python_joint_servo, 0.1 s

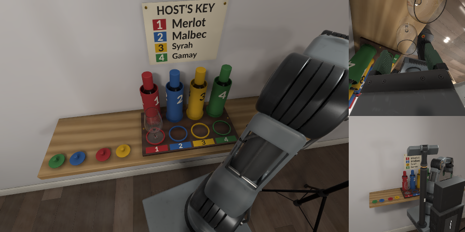R joints 64 13 93 0 75 -2, 252 -394 187, 0 0 -100, -88 -47 0, 77. Torso joints 369. Base. Camera 11 139 592, 59 -23 -77, -36 -93 0
arm.servo_j([1.116, 0.224, 1.619, -0.003, 1.302, -0.037])
arm.gripper.move(0.077)
torso.move(0.369)
base.move(0.000, 0.000, 0.000)

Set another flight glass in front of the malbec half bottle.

arm.servo_j([1.116, 0.228, 1.621, -0.003, 1.295, -0.037])
